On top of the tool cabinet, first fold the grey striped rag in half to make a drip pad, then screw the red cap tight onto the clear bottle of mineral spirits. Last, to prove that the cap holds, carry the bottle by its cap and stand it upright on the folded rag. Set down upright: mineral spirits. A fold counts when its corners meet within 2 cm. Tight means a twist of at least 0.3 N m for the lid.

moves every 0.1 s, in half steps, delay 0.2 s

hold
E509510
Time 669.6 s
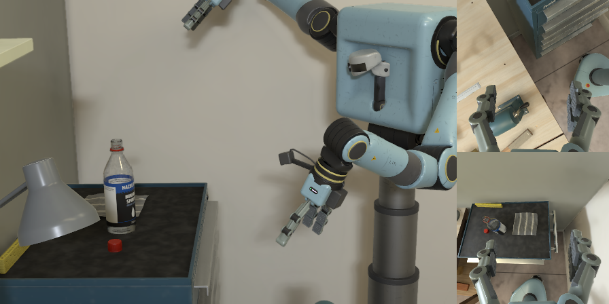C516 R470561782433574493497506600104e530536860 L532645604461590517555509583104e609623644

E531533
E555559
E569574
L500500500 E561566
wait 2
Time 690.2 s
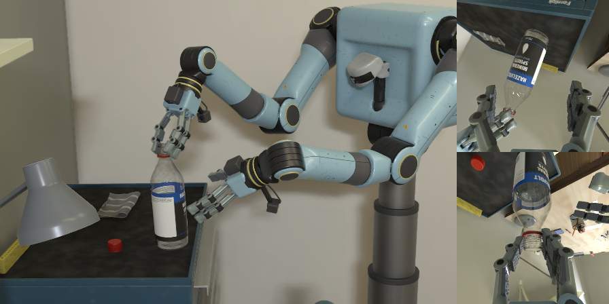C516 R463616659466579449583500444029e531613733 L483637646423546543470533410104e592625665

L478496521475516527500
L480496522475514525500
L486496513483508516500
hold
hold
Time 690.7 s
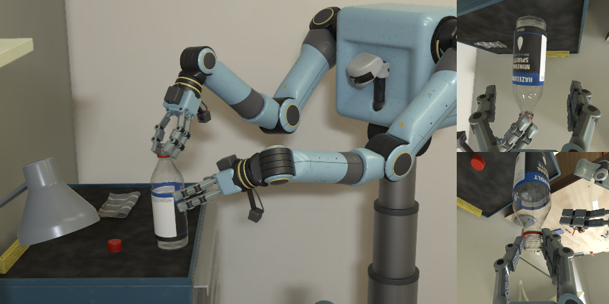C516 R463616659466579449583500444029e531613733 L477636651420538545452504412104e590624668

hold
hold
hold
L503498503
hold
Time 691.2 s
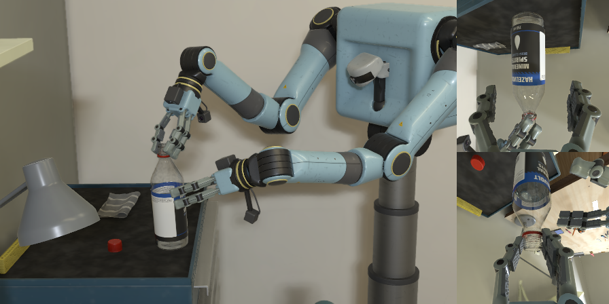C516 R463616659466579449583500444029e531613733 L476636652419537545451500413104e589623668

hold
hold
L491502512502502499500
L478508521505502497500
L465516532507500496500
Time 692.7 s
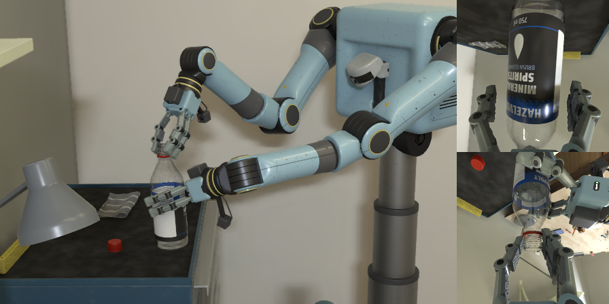C516 R463616659466579449583499444029e531613733 L461643663421538548451507413104e578610669

hold
hold
hold
L502498500500500500489
hold
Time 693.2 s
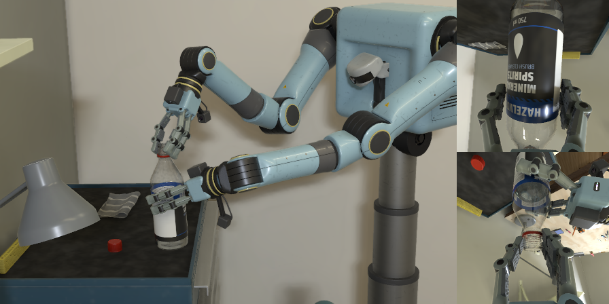C516 R463616659466579449583500444029e531613733 L461643663421538548451506413083e578610669

hold
hold
hold
L502498500500500500496
hold
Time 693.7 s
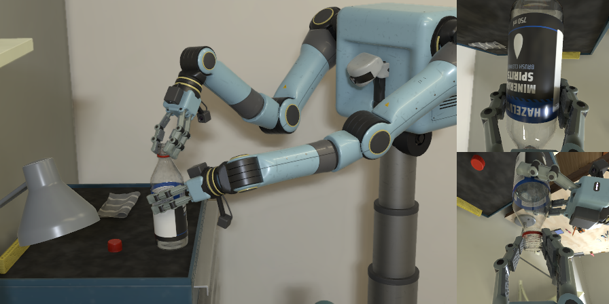C516 R463616659466579449583500444029e531613733 L461643663421538548451506413075e578610669

hold
R502498500500500500511
hold
hold
hold
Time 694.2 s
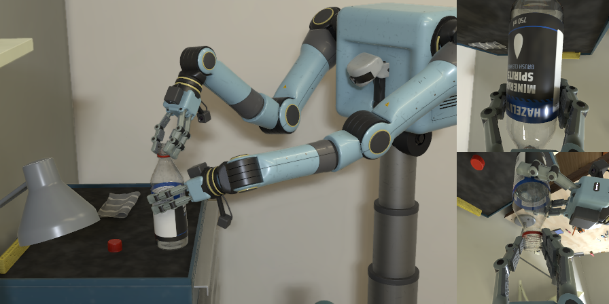C516 R463616658466579449583499444032e531613733 L461643663421538548451506413075e578610669

R503498503502500500510
R505494505
R509480513500500500507
R517464523
R507460537500502500500
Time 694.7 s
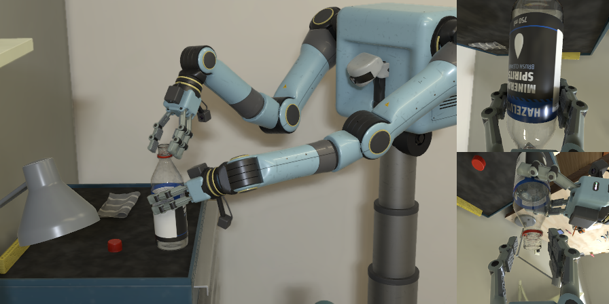C516 R463615659466579449583500444051e531613733 L461643663421538548451506413073e578610669

R485468550502506499500
R452488558503510497500
R425512559503514497500
R416542553503514497503
R425566545503514497500
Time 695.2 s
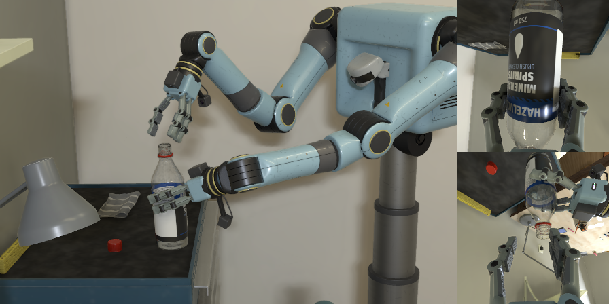C516 R461608668465580451581500441054e527613736 L461643663421538548451506413073e578610669

R442584535502514499500
R454598527502514499500
R465606522502514499500
R473608518502512499500
R480612515502512499500 L508500502500500502500
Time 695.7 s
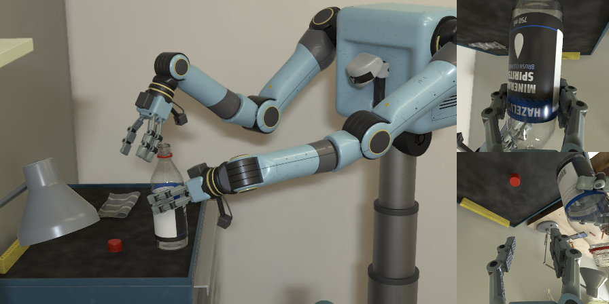C516 R443625678461582458573499432057e519616746 L461643663421538548451506413073e578610669

R482612514502512500500 L522504502
R482610512502510500500 L535510501497500503500
R485606511502510500500 L541510500
R487594509502508500500 L541512500495500503500
R492576508500508500500 L541512500497500503500
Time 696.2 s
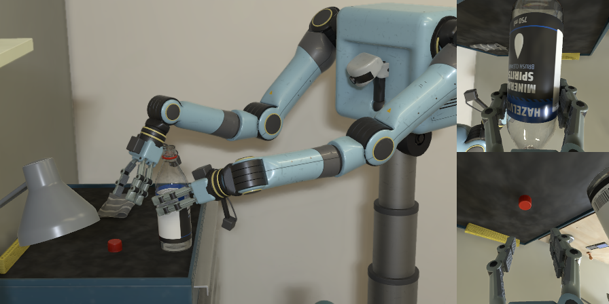C516 R436653682459583464565500424057e521621751 L465644663420538547451505413073e581616671

R495548505 L541512500497500503500
R500522502500502500500 L541510500497500503500
L531506502
L516504502
L504498501
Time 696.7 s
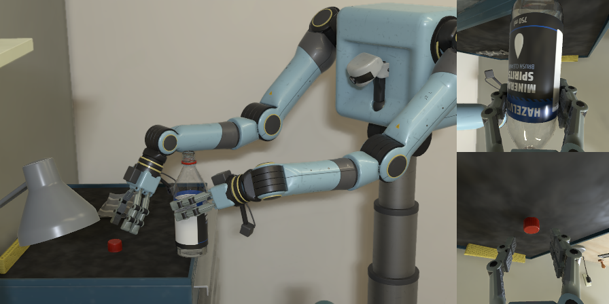C516 R434670684457584467561500421057e521622752 L475648662419538545451501413073e590627676

hold
hold
hold
hold
R502498500
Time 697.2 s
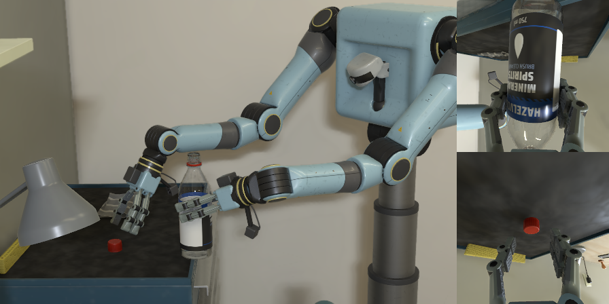C516 R434670684457584467561500421057e521621752 L477649662419538545451501413074e592629677

L502494500
R504498501
hold
R502498500
hold
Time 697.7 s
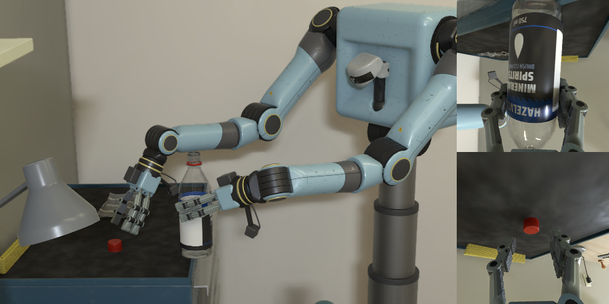C516 R434670684457584467561500421057e521622752 L477648662419538545451501413074e592629677

R500500500
R494510499
R486524497500500500496
R481532493
R480532491500500500493
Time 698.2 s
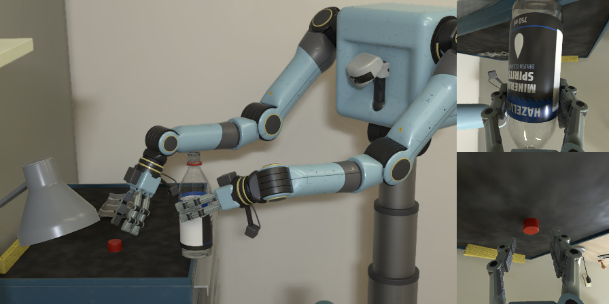C516 R433671684457584467561500421057e521621752 L477649662419538545451501413074e592629677

R482528489
R488522491
R495512495
hold
hold
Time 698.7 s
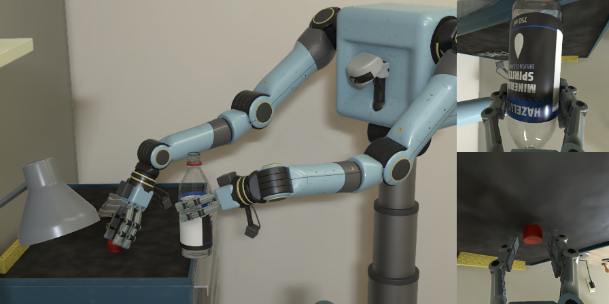C516 R429679681457584467561500421049e514611747 L477649662419538545451501413074e592629677

R501498502500500500481
hold
hold
hold
hold
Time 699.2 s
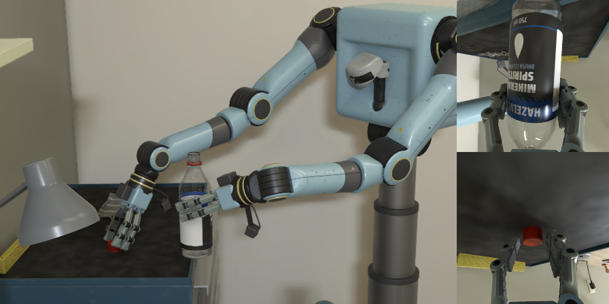C516 R429679681457584467561500421044e514610747 L477649662419538545451501413074e592629677

hold
R502498500500500500495
hold
hold
hold
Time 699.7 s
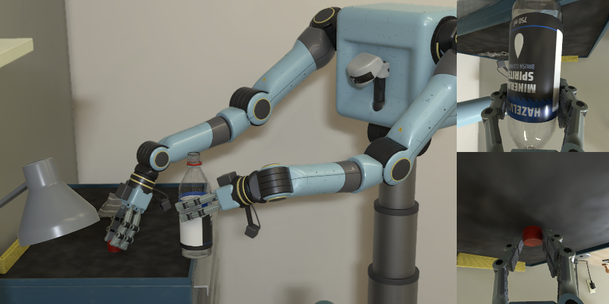C516 R429679681457584467561500421034e514610747 L477649662419538545451501413074e592629677

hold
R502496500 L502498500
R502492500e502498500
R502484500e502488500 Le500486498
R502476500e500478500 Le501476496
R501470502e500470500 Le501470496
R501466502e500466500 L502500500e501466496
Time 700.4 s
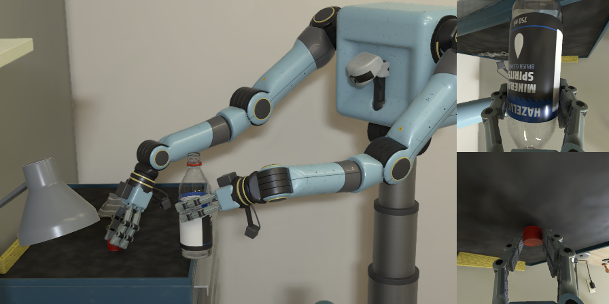C516 R429678681457584467561500421034e514609747 L477649662419538545451501413074e592628677

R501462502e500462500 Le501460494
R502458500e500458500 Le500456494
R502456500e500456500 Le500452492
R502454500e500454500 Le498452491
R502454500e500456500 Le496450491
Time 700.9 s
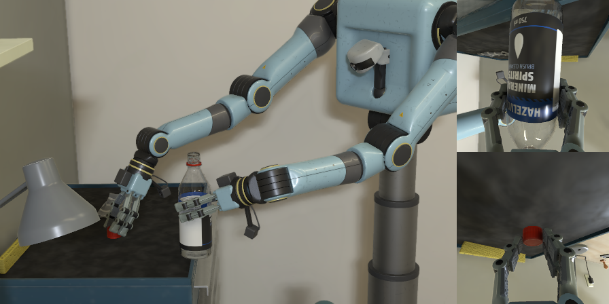C516 R429669681457584467561500421034e514600747 L476649662419537545451500413074e592619676

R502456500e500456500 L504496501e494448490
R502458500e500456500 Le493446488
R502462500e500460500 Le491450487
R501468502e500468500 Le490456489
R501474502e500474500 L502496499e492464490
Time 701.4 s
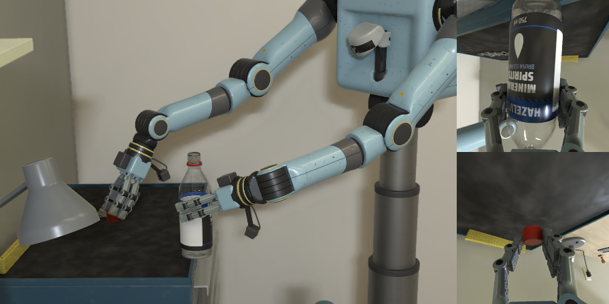C516 R429658681457584467561500421033e514589747 L476649662419537546451500413074e590606673

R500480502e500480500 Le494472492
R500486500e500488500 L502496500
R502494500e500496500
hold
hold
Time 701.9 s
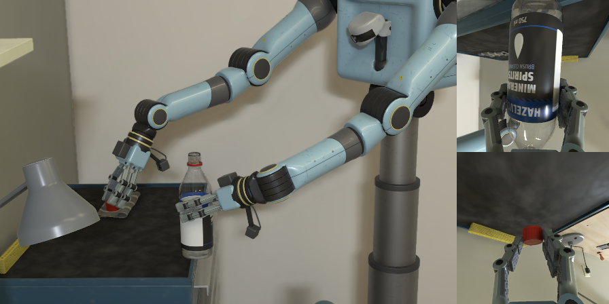C516 R429653681457584467561500421033e514583747 L477649662419537545451500413074e588597671

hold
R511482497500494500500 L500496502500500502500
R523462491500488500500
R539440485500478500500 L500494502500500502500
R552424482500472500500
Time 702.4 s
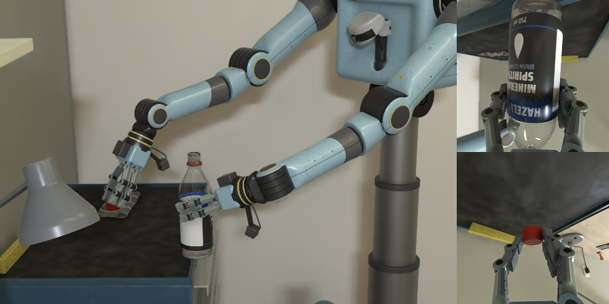C516 R429652681458584466562500422033e515584747 L476649662419537545451500413074e588597671

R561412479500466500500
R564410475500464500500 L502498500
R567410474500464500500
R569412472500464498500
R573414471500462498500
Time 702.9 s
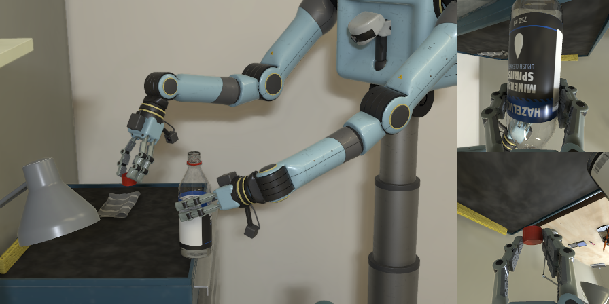C516 R441633676467584457579500439033e522594750 L476648663419537545451500413074e588596670

R578420470500460500500
R583434468500460500500
R587448467500462500500
R588466465500462498500
R585482466500464498500
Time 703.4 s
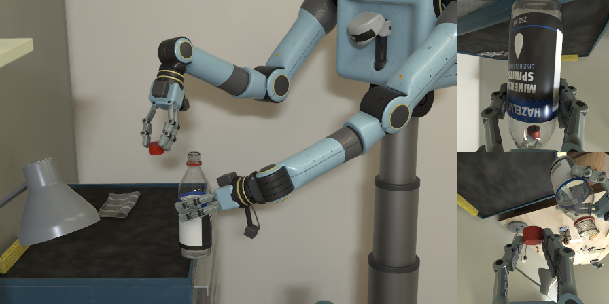C516 R460614669482584449594500467033e526595746 L476648663419537545451500413074e588596670

R573494471500470500500
R557498480498476500500
R532498490
hold
hold
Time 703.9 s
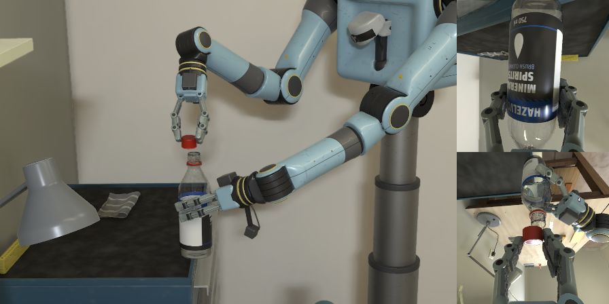C516 R478609661496584446600500494033e534595740 L476649663419537545451500413074e588596670

hold
hold
R502504500494500500500
R502508500485500500500
R501512502484500500500
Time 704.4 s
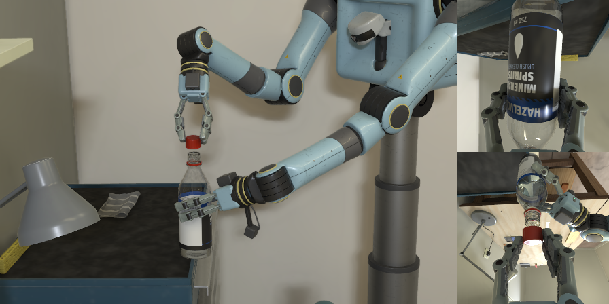C516 R479609661498584446600500496033e534595740 L476649663419537545451500413074e588596670

R501508502488500499500
R504504501
hold
hold
hold
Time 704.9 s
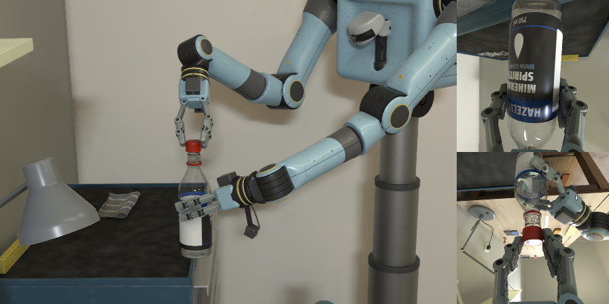C516 R480611661498578438600499496033e535599743 L476649663419537545451500413074e588596670

hold
hold
R502500500
R500504498
R500506498
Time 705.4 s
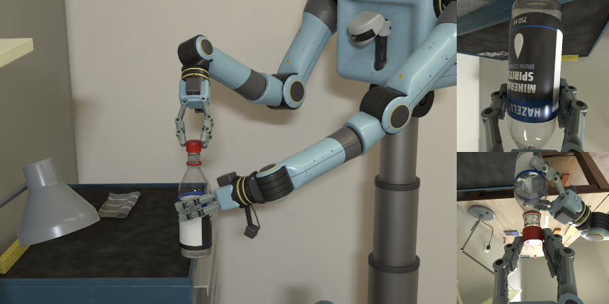C516 R480611661498578438600499496033e535599743 L476648663419537545451500413074e588596670

R500506498
R504504501
R505502505
R503502505
R497502503
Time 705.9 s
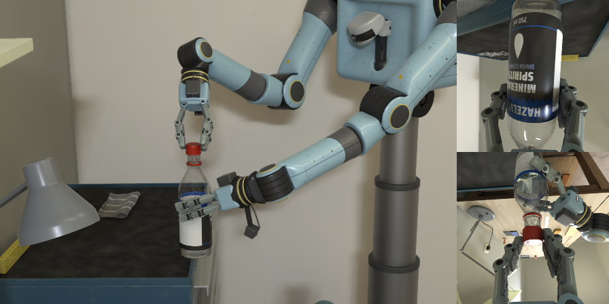C516 R480613660498578438600499496033e536600743 L476649663419537545451500413074e588596670

R498502500
R500500498
R504500499
R504500501
R503500503
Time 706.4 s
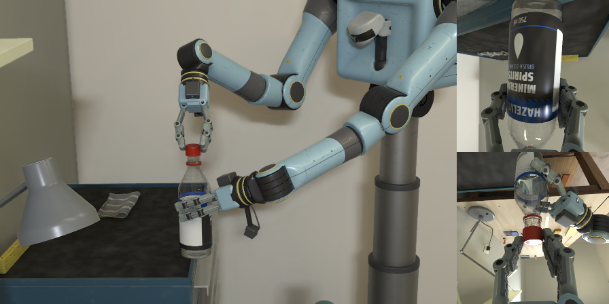C516 R479614660498578438600499496033e536600744 L476649663419537545451500413074e588596670

hold
hold
hold
hold
R502502500
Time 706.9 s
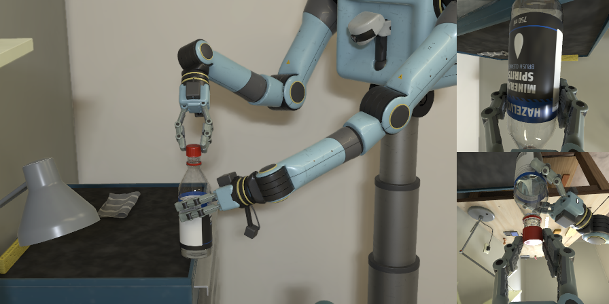C516 R480614661498578438600499496033e536600744 L476648663419537545451500413074e588596670

R502508500
R502510500
R501510502498500500518
hold
hold
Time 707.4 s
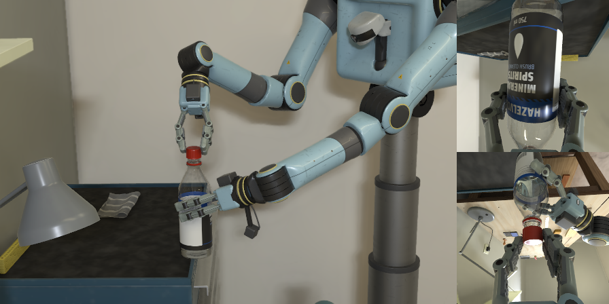C516 R480615660498578438600499496033e536600744 L476649663419537545451500413074e588596670

hold
R502498500501498502500
R502500500514494503500
R502502500525490506500
R500500498531488506500
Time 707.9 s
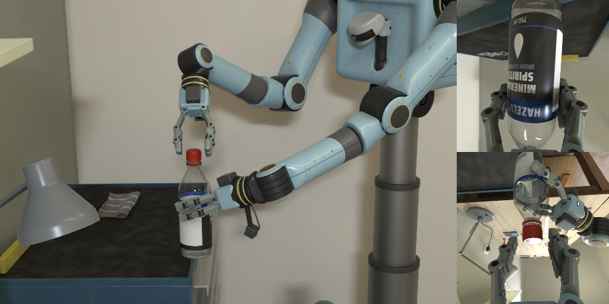C516 R480616661498578438600499496052e536601745 L476649663419537545451500413074e588596670

R502502499533488507503
R502500500533488507500
R503500503531488506500
R501498502532486504500
R501500502532486504500
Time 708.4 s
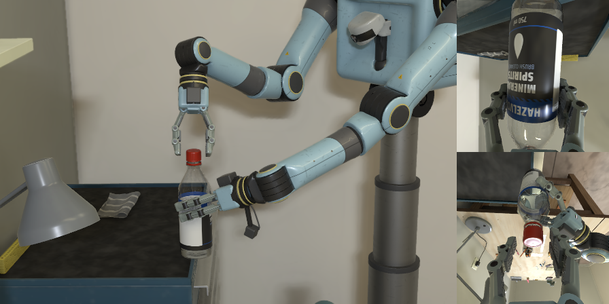C516 R480617660499591459600504507055e534591736 L476649663419537545451500413074e588596670

R500500500532486504500
R500500500532486502500
R502498500531486500500
R501498502529482501500
R501498502518462503500
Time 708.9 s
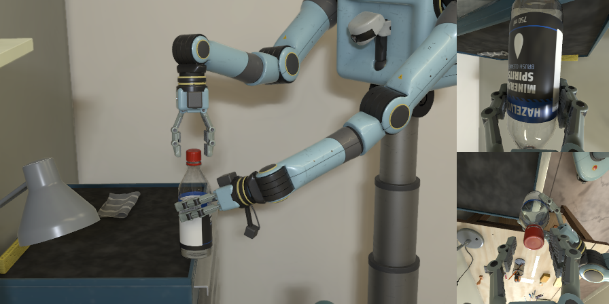C516 R479618660500599486598503520055e530577728 L476649663419537545451500413074e588596670

R501498502508438502500
R503498503502414500500
R501498502500398500500
R502498500500392500500
R502500500500392500500
